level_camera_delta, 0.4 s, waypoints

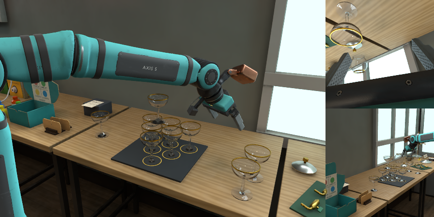R 225 338 806, 49 80 33, -55 -1 84, 110. Camera 540, 0 34 94, 100 -1 0

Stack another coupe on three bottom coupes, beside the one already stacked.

R592560449499517500500
